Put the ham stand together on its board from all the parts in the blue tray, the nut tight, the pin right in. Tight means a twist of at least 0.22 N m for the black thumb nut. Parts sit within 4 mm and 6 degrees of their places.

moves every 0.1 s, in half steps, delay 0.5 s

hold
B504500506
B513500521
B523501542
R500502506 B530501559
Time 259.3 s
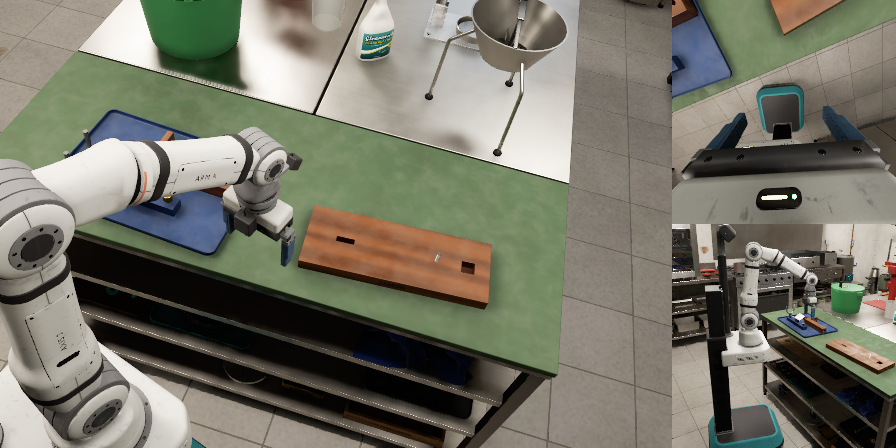C553 R490724406500600500585500447110e434625342

B532501567
B528502563
B516502547
hold
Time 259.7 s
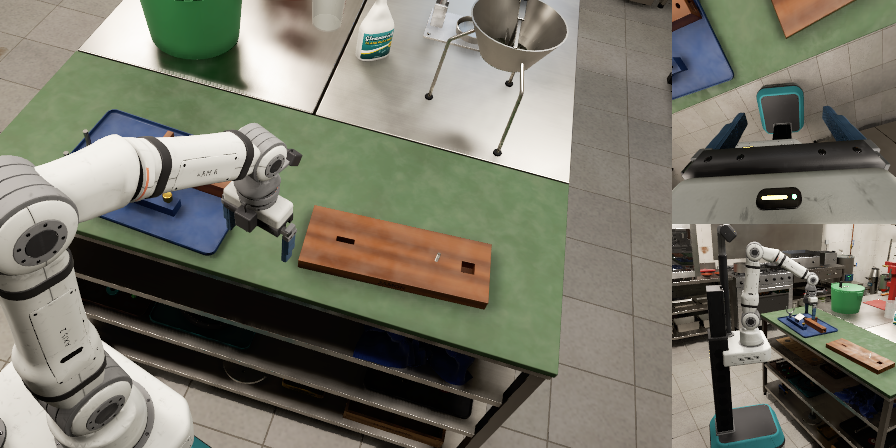C553 R490723408500600500586500448110e435625344

hold
hold
R503502503
hold
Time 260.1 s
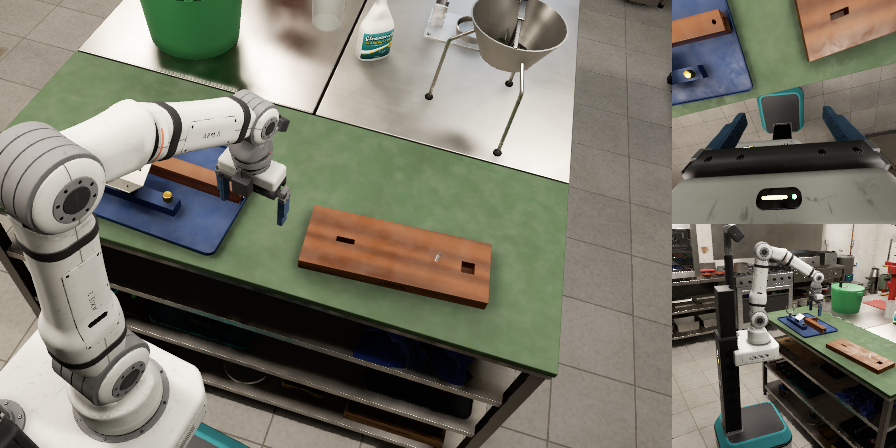C553 R484724428500600499592500460110e438625356

hold
hold
hold
R476506515 B500500500
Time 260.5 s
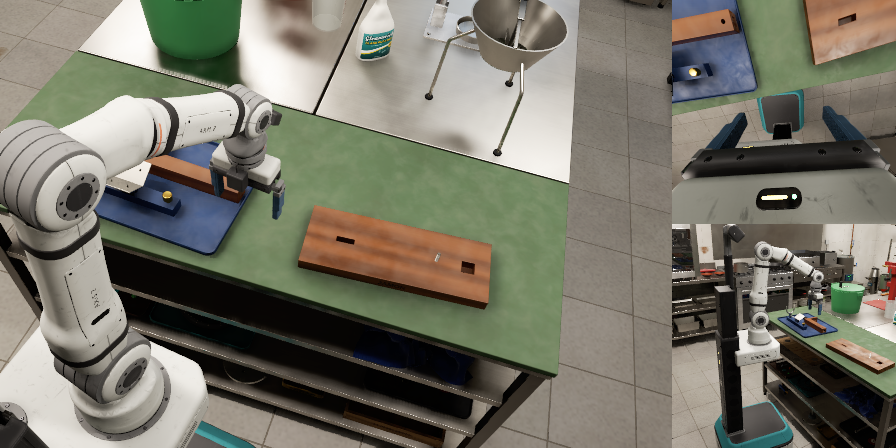C553 R483724429500600500593500462110e439625357

R446514533
R417522552500498500500
R404526562500498500497
R395528564501498501500
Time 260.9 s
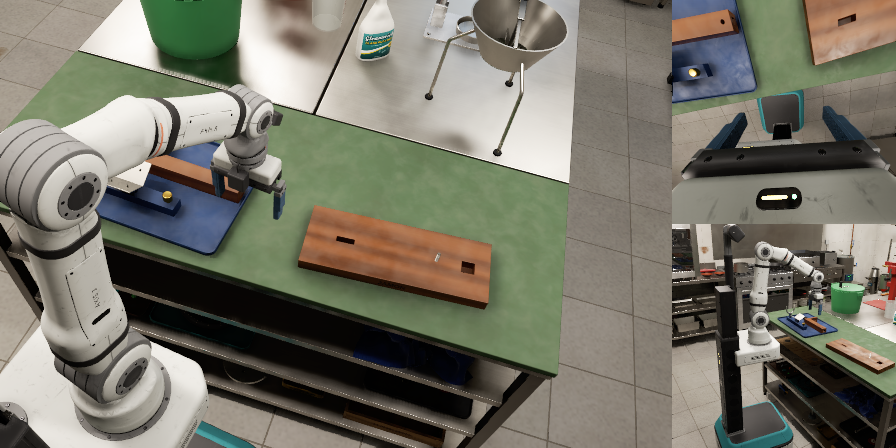C553 R483724429500600500593500462110e439625357

R392528567501498501496
R391528568501496501500
R391528568
R391530568
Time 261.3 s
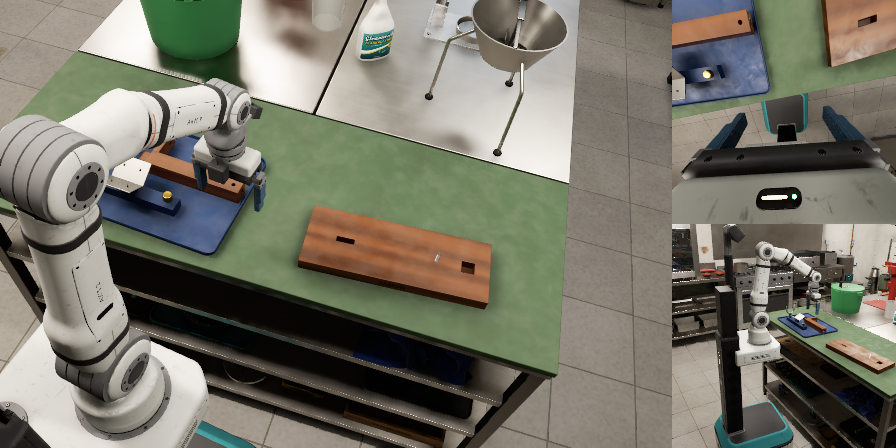C553 R471727436500600499593499463110e439625360

R391528568501498501497
R391528568
R392530567501498501500
R400536563501498501500
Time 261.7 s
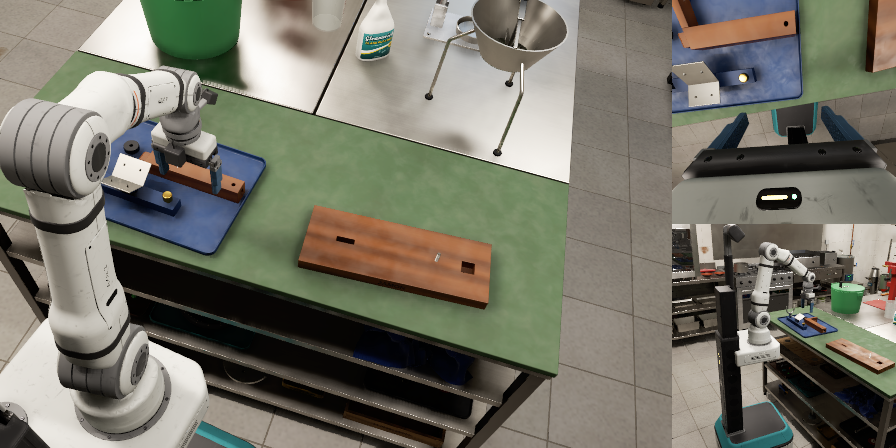C553 R449733449501600499594499465106e438627369

R411546557
R434560544501498501500
R457568527
R480562514
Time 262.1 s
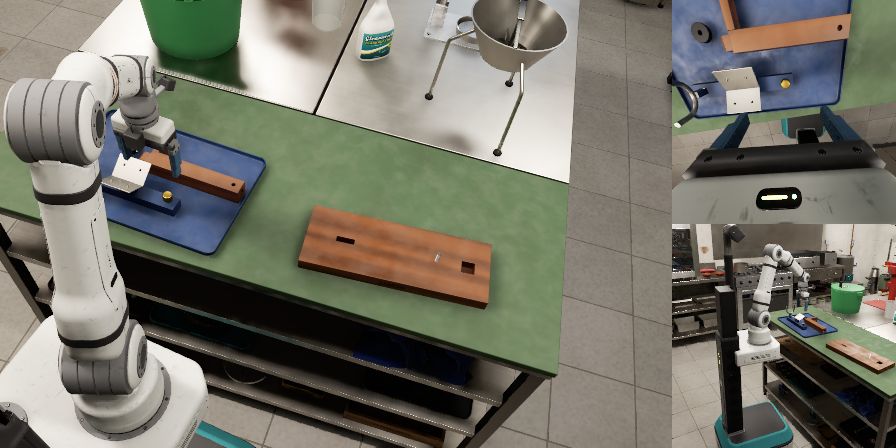C553 R427739463501600499594499466103e433630382

R493546504
R499526501
hold
hold
